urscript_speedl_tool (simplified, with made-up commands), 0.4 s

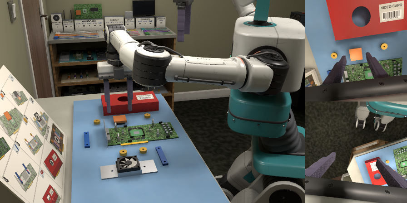R 123 267 1227, 0 100 0, -26 0 -97, 128. L -116 472 984, 0 100 0, 98 0 21, 62. Base. Camera 1393, 0 41 91, 100 0 0

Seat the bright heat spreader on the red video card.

right: speedl(in_tool([0.000, 0.000, 0.000, 0.00, 0.00, 0.00]), a=5)
right: rq_move(0)
left: speedl(in_tool([-0.003, -0.002, 0.077, 0.00, 0.00, 0.00]), a=5)
left: rq_move(131)
set_base([0.000, 0.000, 0.000])
